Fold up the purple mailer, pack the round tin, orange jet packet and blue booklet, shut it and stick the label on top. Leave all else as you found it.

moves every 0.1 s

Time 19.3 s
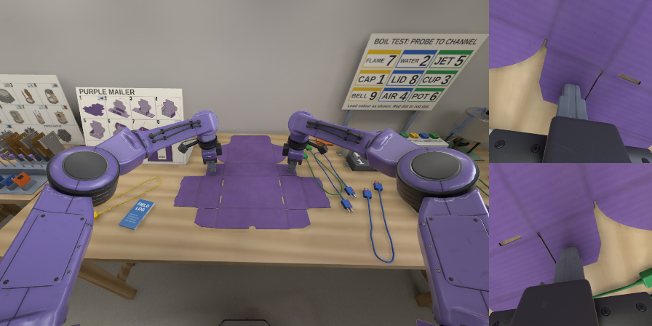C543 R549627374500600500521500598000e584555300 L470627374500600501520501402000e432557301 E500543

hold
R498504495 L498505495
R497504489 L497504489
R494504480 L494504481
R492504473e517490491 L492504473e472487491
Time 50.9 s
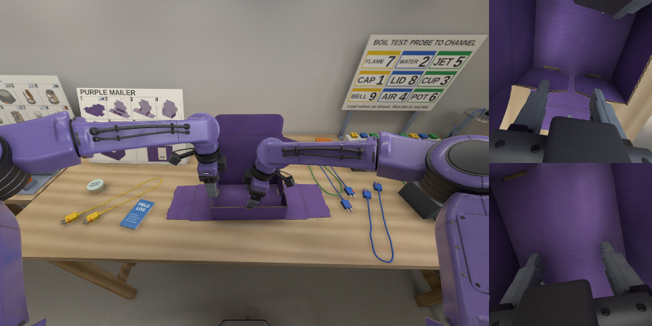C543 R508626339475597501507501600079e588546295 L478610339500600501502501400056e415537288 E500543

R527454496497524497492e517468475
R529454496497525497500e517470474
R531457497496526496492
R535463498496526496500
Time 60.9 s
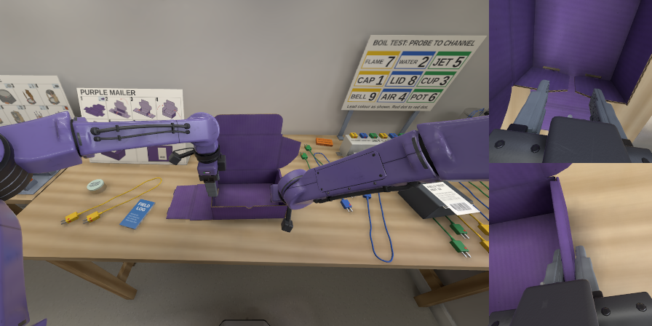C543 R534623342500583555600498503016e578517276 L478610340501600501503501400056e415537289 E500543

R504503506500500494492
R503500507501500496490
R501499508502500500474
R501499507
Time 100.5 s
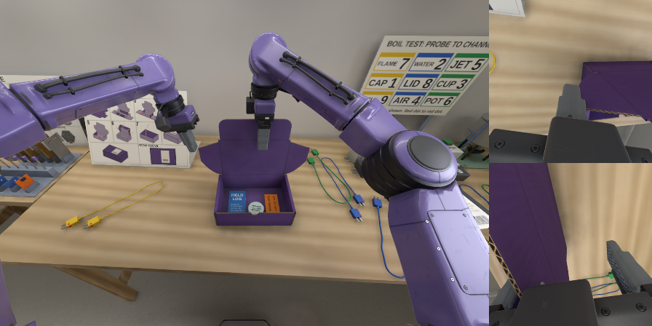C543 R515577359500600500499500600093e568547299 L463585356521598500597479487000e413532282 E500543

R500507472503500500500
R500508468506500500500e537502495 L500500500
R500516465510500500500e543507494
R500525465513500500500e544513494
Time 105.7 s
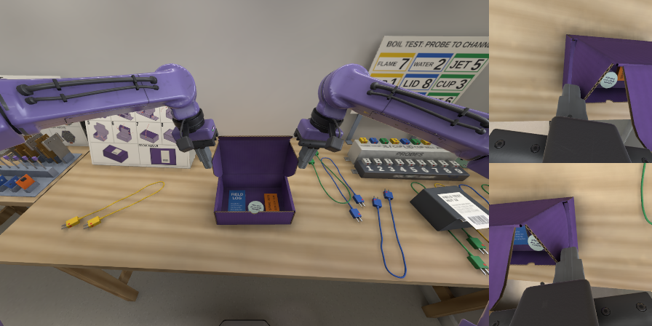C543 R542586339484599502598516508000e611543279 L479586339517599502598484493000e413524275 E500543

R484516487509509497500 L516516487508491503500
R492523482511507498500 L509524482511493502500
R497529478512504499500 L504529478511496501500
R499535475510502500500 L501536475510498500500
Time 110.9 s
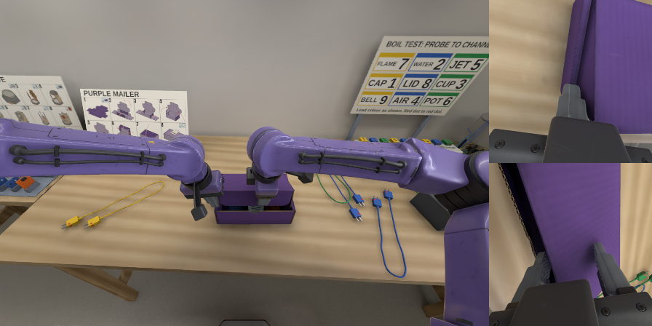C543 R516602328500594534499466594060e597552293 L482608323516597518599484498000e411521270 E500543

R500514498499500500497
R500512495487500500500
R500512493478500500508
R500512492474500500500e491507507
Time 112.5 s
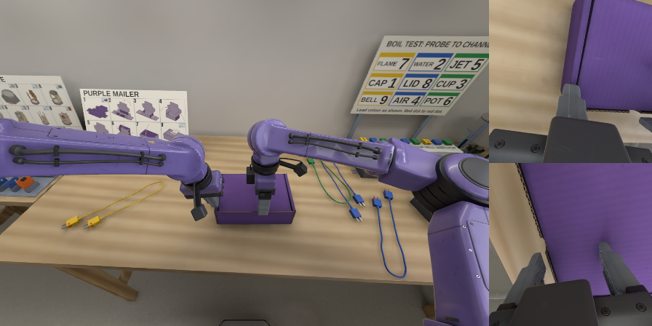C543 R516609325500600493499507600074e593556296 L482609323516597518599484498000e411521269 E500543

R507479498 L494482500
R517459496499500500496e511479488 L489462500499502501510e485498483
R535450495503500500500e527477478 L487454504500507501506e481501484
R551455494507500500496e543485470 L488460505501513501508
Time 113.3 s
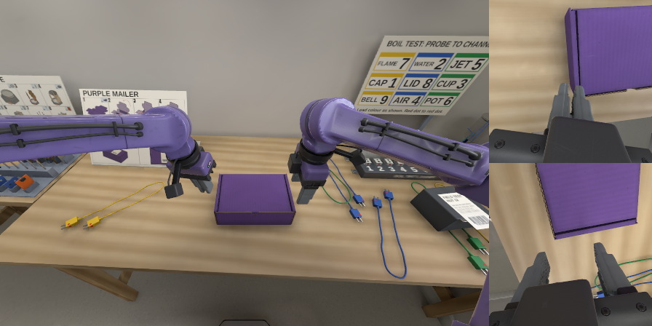C543 R543593322499600508499492600056e614553281 L477595326517597514595487471008e403524266 E500543

R581495496515500499500e554527439 L497497509502527502500
R581495496515500499496 L497497510502527502505
R581496496515500499500 L497498510502527503500
R582496496515501499496 L497499512502527503503
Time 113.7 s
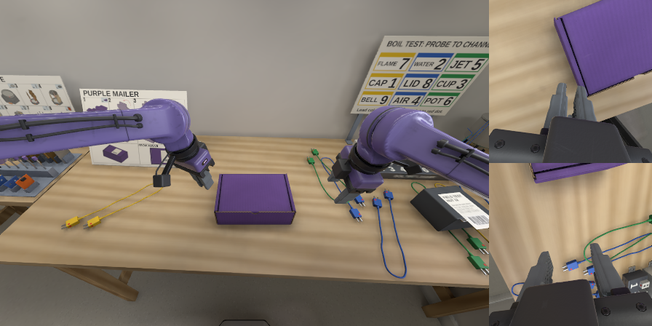C543 R567592321499597523499477597048e630561262 L476594329518598511583490445016e402528270 E500543

R581497494515501499500 L497500512502527503500
R581497491515500499497 L497499512501527503503
R580498488516500499500 L497499512501527502500
R579499484518499500500 L497500511501527502503
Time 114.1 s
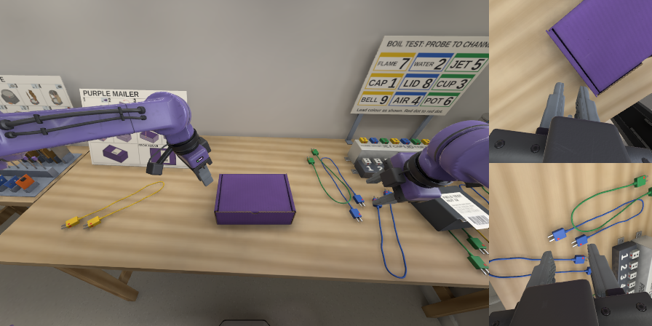C543 R591591319499592539499461592046e637571238 L475594332518598507565493424022e402531273 E500543

R577501478520499500500 L497500512502527502500e501513513
R574503474521498500497 L497500512502526503500e502512513
R572504470522498500500 L497499512502526503500e503512513
R570505468522497501500 L497499512502526503505
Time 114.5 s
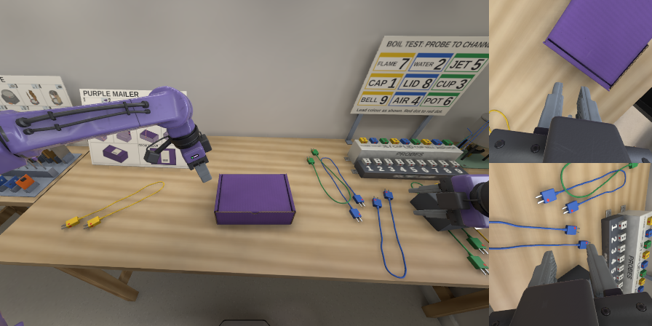C543 R614592312497581558498442581043e634585211 L474593336517598504541496409027e403534277 E500543

R570505467522497501500 L497500512502527503500
R570505467522497501497 L497500512502527502503
R570506467522497501500 L497500512502527502500
R570506467523497501500 L497499511502526502500
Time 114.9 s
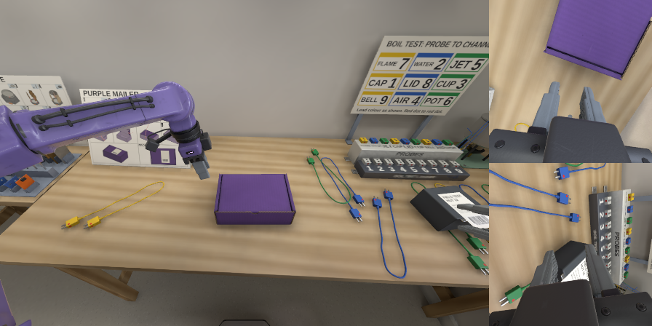C543 R635593302493566575496425566040e621603195 L474593340515599501514499401030e404537281 E500543

R571506467523498501500 L498500509501519502500
R570506467523498501496
R570508469523498501500
R565511475522497501500
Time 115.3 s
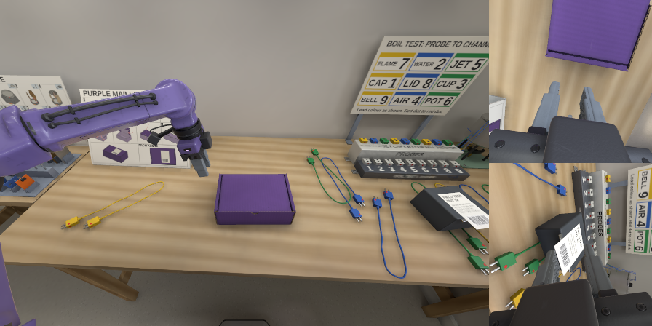C543 R657595292490546588496411545036e612615194 L473593341514599500501500400030e406538283 E500543

R549524496517498500500
R530534518
R514532525e499511514
hold
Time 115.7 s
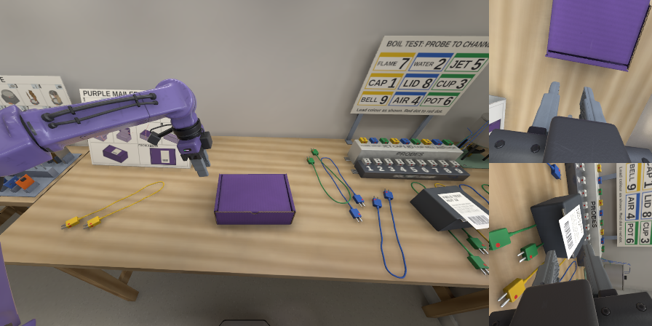C543 R667603295488534593496406534036e611621200 L473593341514599500501500400030e406538282 E500543

hold
hold
R499501501500500500500
hold
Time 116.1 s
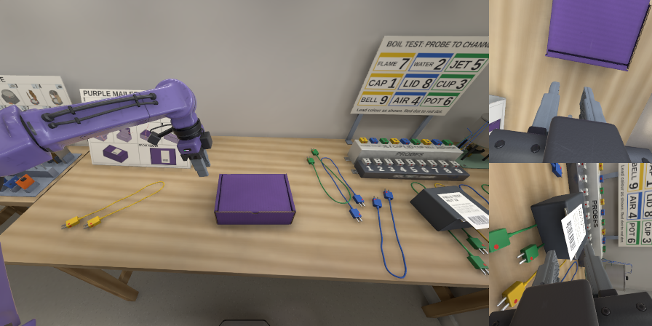C543 R667605297489535593496406534036e611621201 L473593341514599500501500400030e406538283 E500543

hold
R498504512e504494497
R497508523e509488495
R495512534e513484496
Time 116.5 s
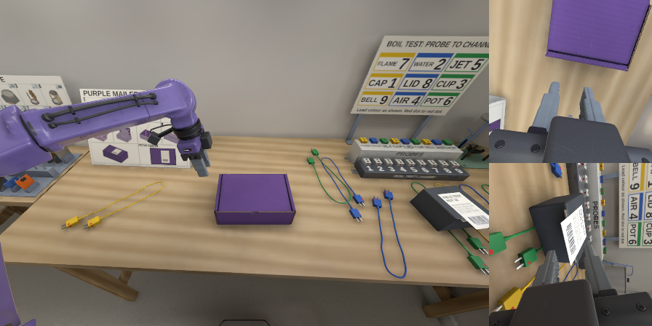C543 R667606301488534593496406534036e612620201 L473593341514599500501500400030e406538283 E500543

R495514537500499500500
R496511528
hold
hold
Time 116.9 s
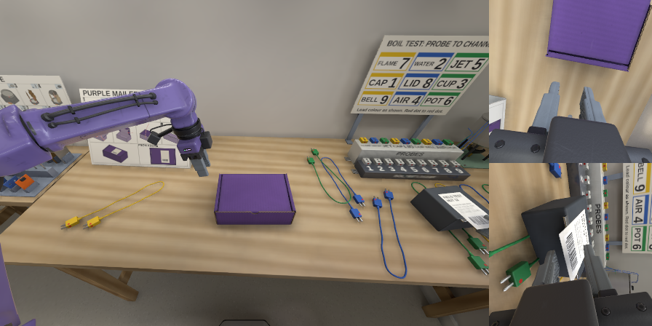C543 R665609309488534593496406534036e616617201 L473593341514599500501500400030e406538282 E500543

hold
hold
R500500500500500500465
hold
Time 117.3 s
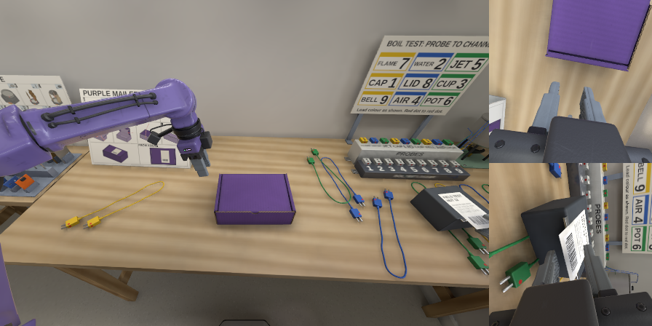C543 R665609309488534593496406534021e616617201 L473593341514599500501500400030e406538283 E500543

hold
hold
R500505498
R501503490
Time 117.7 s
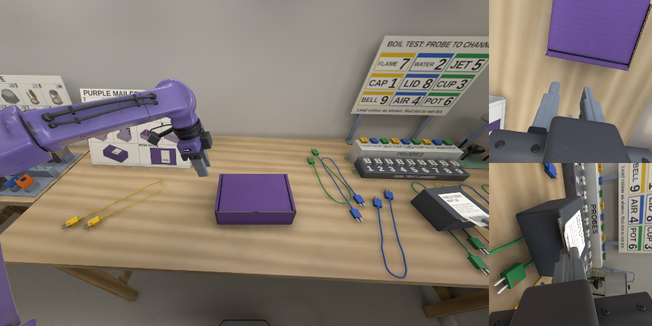C543 R666608309488532594496405532000e616617202 L473593341514599500501500400030e406538283 E500543

R502499481
R504491467
R505481456
R504466452 L501498498
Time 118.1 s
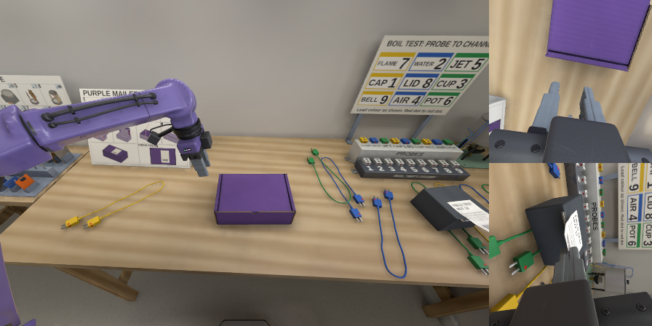C543 R667605300488534593496406533000e614616198 L473593341514599500501500400030e406538283 E500543

R498456458498500500500e497485480
R481455476494501499500e500480480
R463460497490502499500e503476482
R448469515486503499500e507471483 L499500500
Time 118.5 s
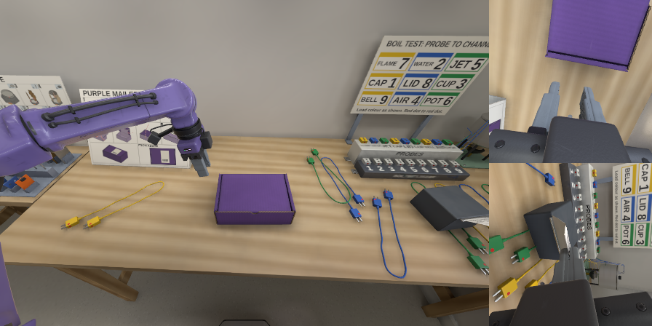C543 R661592293490540591496408539000e614611192 L473593341514599500501500400030e406538283 E500543

R440475526484504499500e512467488
R437479531484504499500
R437481533484504499500
R436482533484503499500
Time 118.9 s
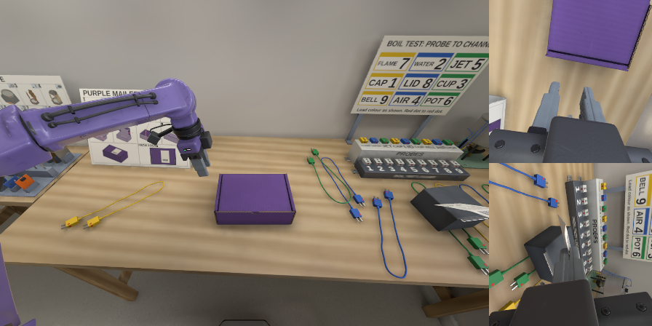C543 R643585302494555583497416555000e618600189 L473593341514599500501500400030e406538283 E500543

R436482533484503499500
R436483532484504499500
R435484532485504499500
R434486531486504499500
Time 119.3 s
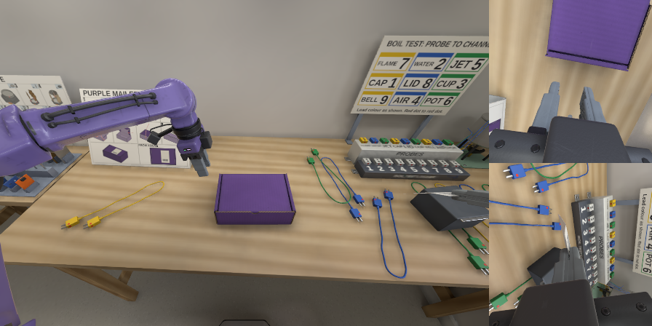C543 R623580311498568573498427568000e628585196 L473593341514599500501500400030e406538283 E500543

R432488529488503500500
R430491527
R429493525
R428496523498500500500
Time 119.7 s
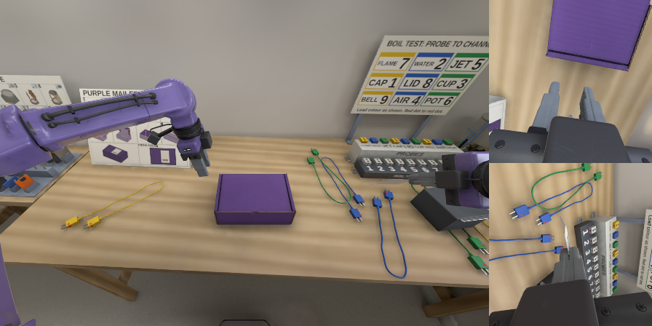C543 R602577320500574567499433574000e636575214 L473593341514599500501500400030e406538282 E500543

R427497522
R426499521
R426500521499500501500
R426500521
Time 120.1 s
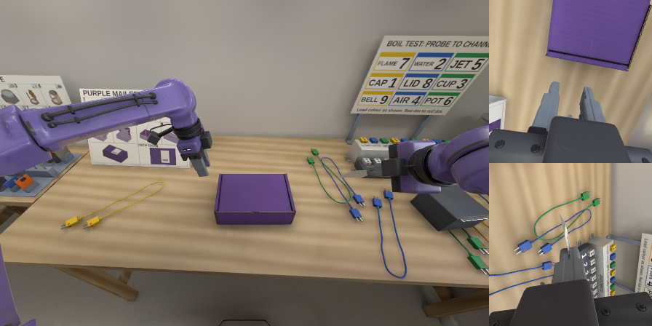C543 R580577326500575566499434575000e638570236 L473593341514599500501500400030e406538283 E500543

R426500520499500501500
R426500520
R426501518
R426504515e461484572
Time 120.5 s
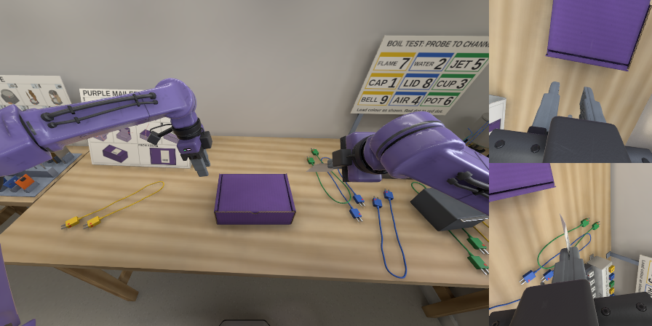C543 R558577332500576565500435576000e631565261 L473593341514599500501500400030e406538282 E500543

R426506511503500500500e457484565
R427511506510499500500e457490556
R429514501517499500500e457495549
R431518495523499500500e455496544
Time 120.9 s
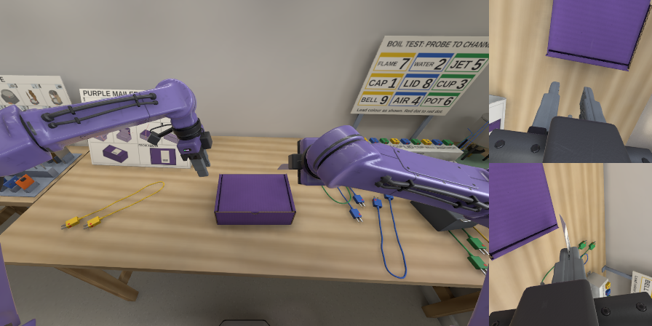C543 R536580334500570572499428570000e618561279 L473593341514599500501500400030e406538282 E500543

R432521491525499501500e449498543
R432522489526499501500e441498543
R435522488525499501500e435497540
R451517490519499501500e447498529
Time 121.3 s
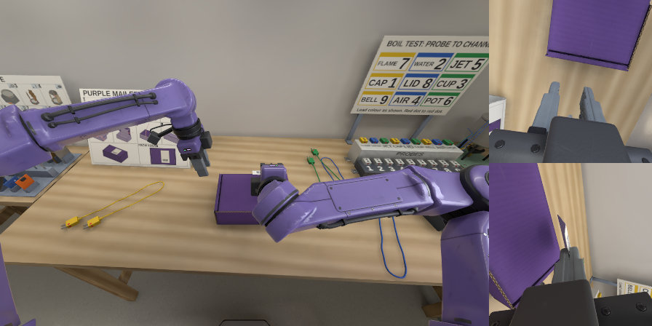C543 R516587331500549587499413549000e602560293 L473593341514599500501500400030e406538283 E500543

R471510493512499501500e468498516
Re486500506
hold
hold
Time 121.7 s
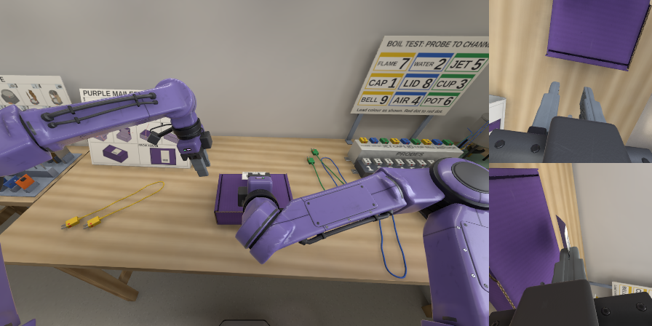C543 R511589330499542591500409542000e593559297 L473593341514599500501500400030e406538283 E500543

R500500500
R501500500
R509499500
R518501500499501499500
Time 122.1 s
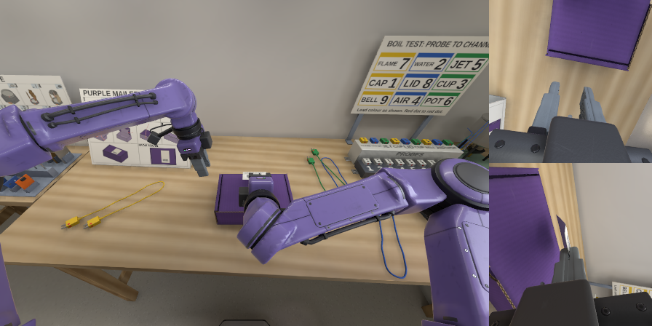C543 R512589330499542591500409542000e594560296 L473593341514599500501500400030e406538283 E500543

R518509499e516508494
R512520497e509512498 L504501500
R505530492e501518503 L522505499500500502500
R501535488 L542510499500500505500e535496518
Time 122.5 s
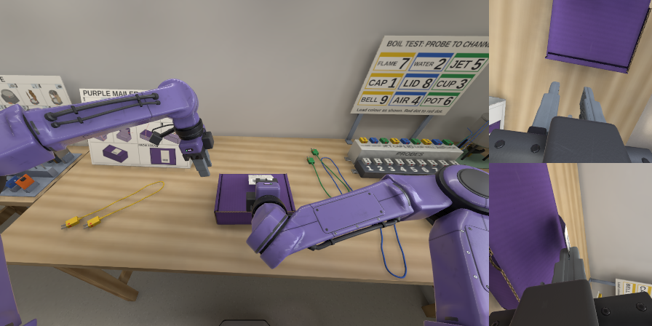C543 R516594329500543590499410543000e598562295 L476594341513599500501500400030e407538283 E500543

R501535486 L561513499500500507500e552494523
R502533487 L571515498501500508500e563496524
R502526491 L574516498501500508500e569498521
R500520494 L573518497501500507500e572502518
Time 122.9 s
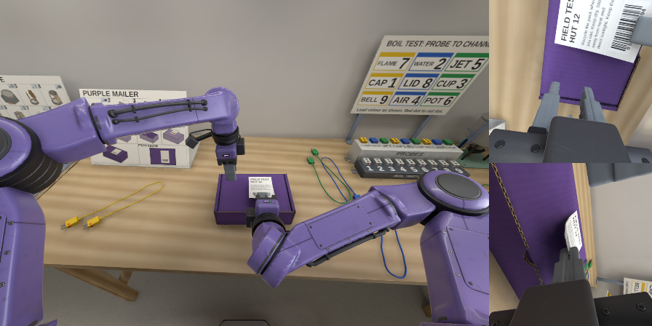C543 R516604325500543590500410543000e596567297 L496598341505600500501500400030e423536290 E500543

R499512497 L569525498500500506500e570509516
L563532498e562516514
L545532499
R500501500500500500512 L526527499501500501500
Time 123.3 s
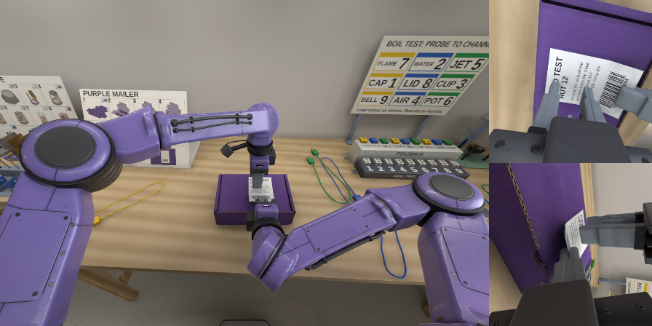C543 R516606325500543590500410543000e595569297 L514607341500600499501499400030e443540295 E500543

R500499500 L510516500
R499496499499500500500
R499493494493500500500 L501505500
R500489488485500500500
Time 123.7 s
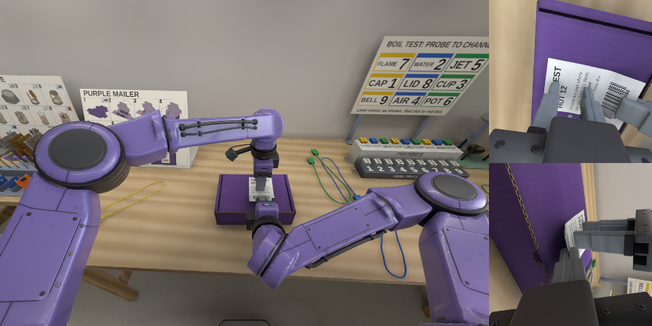C543 R516606325501546589500411546008e596569297 L516609341500600499501499400030e446541296 E500543

R501485482479500500500
R505484478475499500509 L500503501
R514483483474500500500e522486486 L499496498500500500500
R524485490474500500509e533493480 L499490493
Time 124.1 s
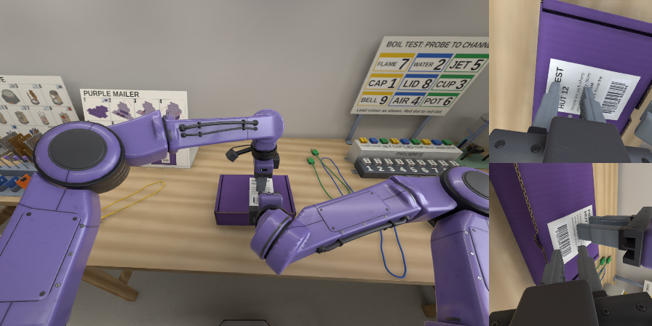C543 R518601319501566575499425566030e599563295 L516609340500600500501500400030e446541296 E500543

R532485495474500500500e537499476 L499489480
R536485497474500500512e538501474 L500493469
R541483498475500501500 L500503470
R547482499476500501517 L500512479
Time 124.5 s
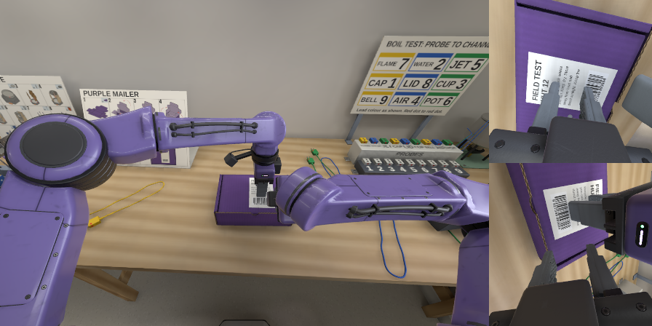C543 R529597318501584555499445584056e610563288 L516607333500600501500501400030e443538294 E500543

R555480502477500501500 L500513490
R562478503478500500516e536500460 L499506496499500500510
R566476504478501500500e532499461 L496484497
R565476503479501500500e526499465 L490466495500500500509
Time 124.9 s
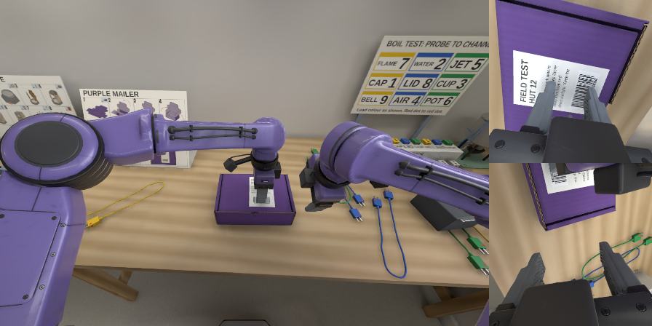C543 R547590319500594534499466594075e622563276 L515608331500600500501500400049e442537293 E500543

R549482503485500500500 L474457491
R529489501491500500500 L458461485500500500509e457479482
L444470481e445483479
R503498500 L436476480499500500508e440488477
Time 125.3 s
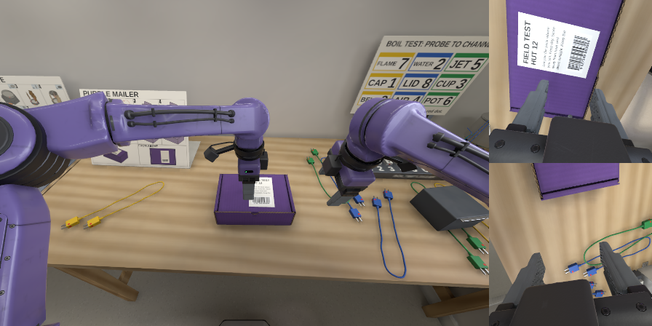C543 R557587320500597524499476597075e626563269 L503596327500600501501501400066e432531289 E500543

L434478480e439491473
L434479479499500501509e440494470
L435479478e442497467
L438480479e446501466
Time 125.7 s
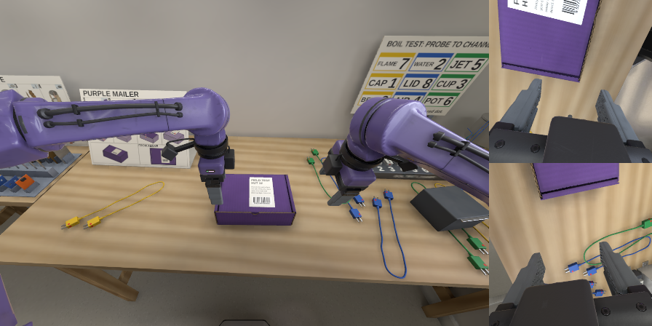C543 R557587320500597524500476597075e626562269 L484590320501600501501501400075e413529280 E500543

L453486485e461502473
L472492491
hold
hold
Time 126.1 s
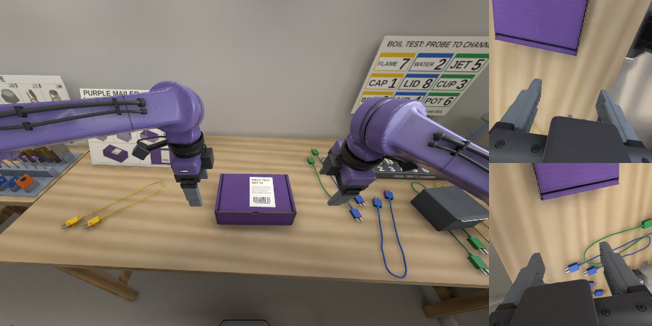C543 R557586320500597524500476597075e626562269 L475587317500600500501500400075e404529273 E500543

hold
L499500500500500500500
hold
hold
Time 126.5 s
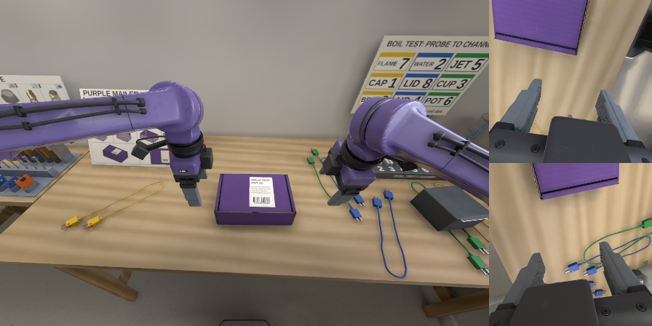C543 R557586320500597524500476597075e626562269 L474587317500600500501500400075e403529273 E500543

hold
hold
hold
hold
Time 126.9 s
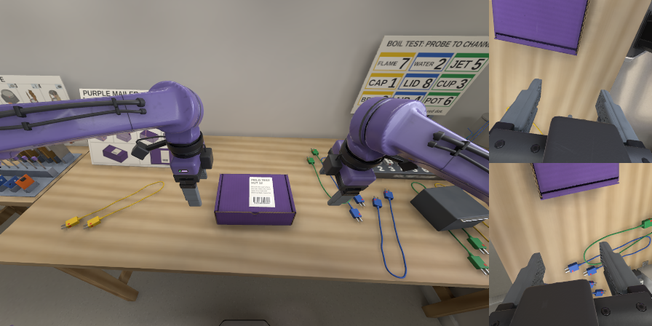C543 R557587320500597524500476597075e626562269 L474587317500600500501500400075e403529273 E500543

hold
hold
hold
hold
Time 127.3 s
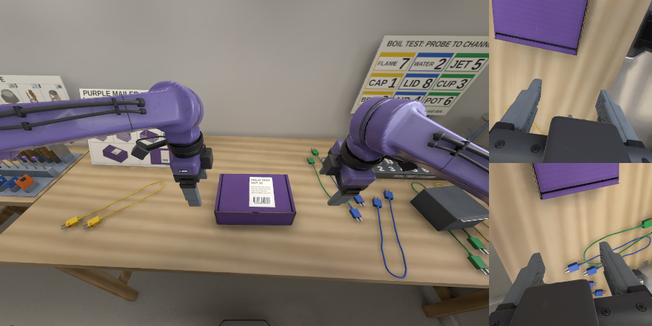C543 R557587320500597524500476597075e626562269 L474587317500600500501500400075e403529273 E500543

done
